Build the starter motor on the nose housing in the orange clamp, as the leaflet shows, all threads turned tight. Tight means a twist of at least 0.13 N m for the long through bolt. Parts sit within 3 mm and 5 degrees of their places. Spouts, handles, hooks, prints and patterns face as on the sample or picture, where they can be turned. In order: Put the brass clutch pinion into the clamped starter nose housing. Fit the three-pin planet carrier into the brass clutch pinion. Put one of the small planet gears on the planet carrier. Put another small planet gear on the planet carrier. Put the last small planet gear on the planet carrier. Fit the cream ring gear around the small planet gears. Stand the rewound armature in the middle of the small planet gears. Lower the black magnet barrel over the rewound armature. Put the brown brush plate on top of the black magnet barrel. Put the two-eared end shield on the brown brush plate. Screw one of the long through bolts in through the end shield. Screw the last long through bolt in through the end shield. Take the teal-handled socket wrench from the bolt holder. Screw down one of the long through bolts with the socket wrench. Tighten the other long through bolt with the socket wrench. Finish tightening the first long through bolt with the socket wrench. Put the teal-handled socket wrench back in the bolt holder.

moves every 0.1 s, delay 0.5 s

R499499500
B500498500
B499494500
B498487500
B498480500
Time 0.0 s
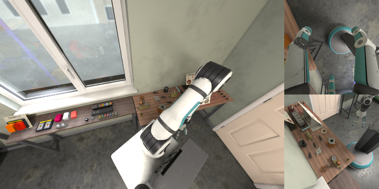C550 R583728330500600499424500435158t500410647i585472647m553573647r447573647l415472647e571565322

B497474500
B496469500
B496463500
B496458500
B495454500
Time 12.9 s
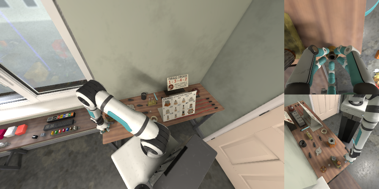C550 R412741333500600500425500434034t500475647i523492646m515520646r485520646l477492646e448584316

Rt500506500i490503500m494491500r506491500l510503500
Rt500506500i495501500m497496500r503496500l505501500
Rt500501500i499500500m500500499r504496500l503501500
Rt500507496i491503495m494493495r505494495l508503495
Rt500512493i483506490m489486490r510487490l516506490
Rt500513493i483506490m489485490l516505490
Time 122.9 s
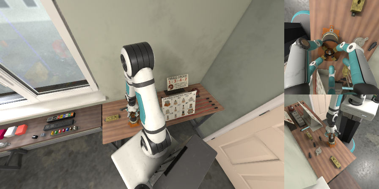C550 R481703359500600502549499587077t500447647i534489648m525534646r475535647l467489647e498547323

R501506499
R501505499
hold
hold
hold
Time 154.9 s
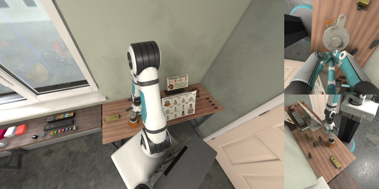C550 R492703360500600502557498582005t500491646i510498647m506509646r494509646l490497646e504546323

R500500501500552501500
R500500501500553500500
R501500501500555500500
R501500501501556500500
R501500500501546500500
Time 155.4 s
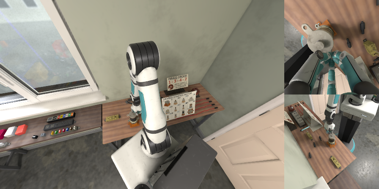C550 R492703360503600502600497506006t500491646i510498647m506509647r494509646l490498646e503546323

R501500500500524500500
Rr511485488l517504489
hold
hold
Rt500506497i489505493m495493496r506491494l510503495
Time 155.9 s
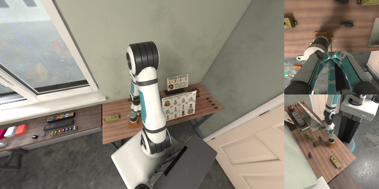C550 R492703360503600499563498422006t500491646i510498647m507509647r494509646l490498646e503546324

R501499500t500501500i499501500m499499500r501499500l501501500
Rt500499500i501500500m500501500r500501500l499500500
R501501500m500500499
R501501500t500499499i500500499m500500499r500500499l499500499
R501499500i501500499m501501499r499501499
R501497500t500495499i504499499m503503499r497503499l496498499
R501495499t500494501i506498500m503504500r496505500l493497500
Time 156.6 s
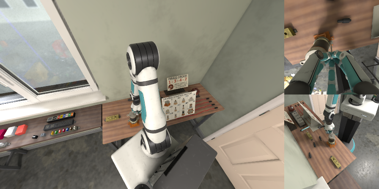C550 R492703360503600499558497419008t500490646i511497648m507510647r493510647l489498647e503546324

R501491499t500494501
R501489499r498502501l496498501
R501492499i501499500l499499501
Rr500499500
hold
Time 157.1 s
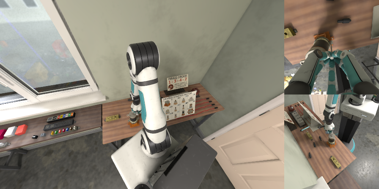C550 R492702360503600499558497419014t500486645i513497646m509512646r491513646l487497646e504546323

hold
R503494504500486500500t500503500i497500500m498497500r502497500l503501500
R507489509500471500500t500503499i495501498m497496498r503496498l505501498
R514490518499463499500t500501500i498500500m499498500r501499500l502500500
R520495527499460499500t500502500i497501499m498497499r502498499l503501499
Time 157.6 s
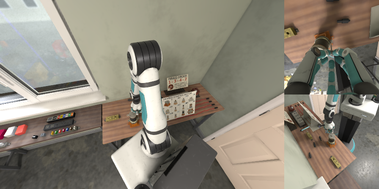C550 R492699360503600499558497419021t500482647i517495647m511515647r489515647l482494647e504544320

R526502536498458499500t500506497i492503496m495493496r505493496l508503496
R530506542498456499500t500501499i499501499m499499499r501499499l502501499
R532508545499455498500t500499501i502500501m501502501r499501501l499500501
R532508545499455498500i504499502
R532509545498454498500
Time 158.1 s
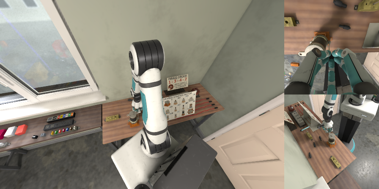C550 R496696366504600500586496450015t500484646i514495646m509512646r491513646l485495646e508544321

R532509545498454498500
R532509545498454498500
R532509544498454498500
R529510539497456498500
R524511533497458498500
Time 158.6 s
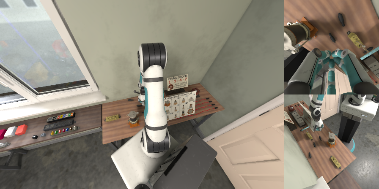C550 R511700389506600500596494528014t500485647i514496646m508512646r491512646l486496646e514553335

R516512523498461498500
R509511513498465498500
R504506505499478498500
R501502501500492499500
R500499499
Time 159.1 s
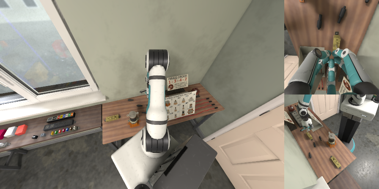C550 R527706412509600500544496590014t500485647i515495646m508512646r491512646l486496646e521565348

hold
hold
hold
R499499498
R499498498
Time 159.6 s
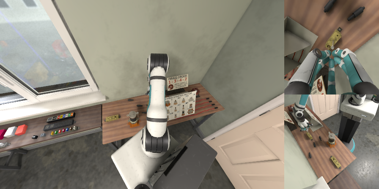C550 R531710418510599502504498600014t500485647i515495646m508512646r491512646l486496646e522569351

R499498498
hold
hold
hold
hold
hold
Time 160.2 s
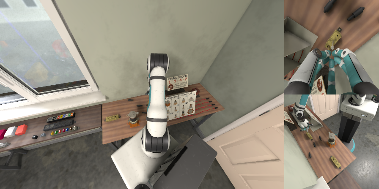C550 R531710417510599502504498600014t500485647i515495646m508512646r491512646l486496646e521569351

hold
R501507499
R501516499
R501522499
R500522499
R500519498500499500500
R500514498
R500507498
hold
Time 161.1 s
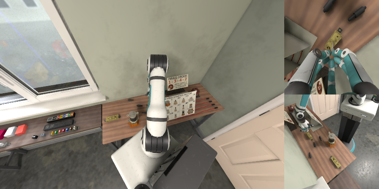C550 R531715418510599502504498600014t500485647i515495646m508512646r491512646l486496646e522573353

hold
Rt500502499i499500500m500499500r501499500l501500500
Rt500506499i496501500m498496500r502497500l504501500
Rt500505500r503497500
Rt500504500i495501500m497496500r503496500l505501500
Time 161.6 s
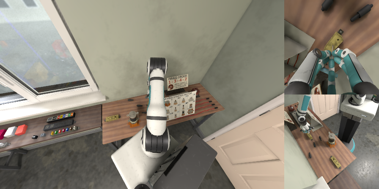C550 R531722417510599502503498600014t500485647i515495646m508512646r491512646l486496646e522577356

Rt500499500i495502500m499499500r502498500l505502500
Ri494502499r500500499l501500499
Rt500504498i495502497m497496497r503496497l505502497
Rt500509495i489504492m492490493r507490493l512504492
Rt500514493i483505488m489484488r511485489l518506488
Rt500514492i482506487m488483487r512484488l520506487
Rm489484488l519506488
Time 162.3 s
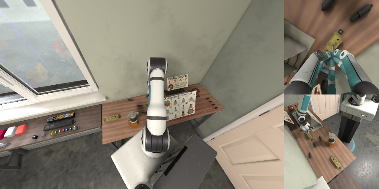C550 R531722417510599502503498600009t500488647i512496648m507510648r493510647l489497648e522577356

Rl518506488
hold
hold
R501488499
R501476499
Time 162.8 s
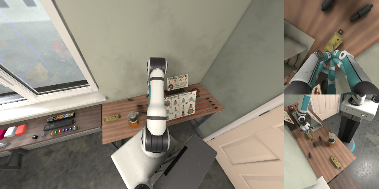C550 R531722417510599502503498600005t500490646i510497646m506509647r494509646l490497647e522577356

R500466499
R499462498500499500500
R498462497500495500500
R496466495499490501500
R489469487498486501500
R482471480498485501500
R474472472498484501500
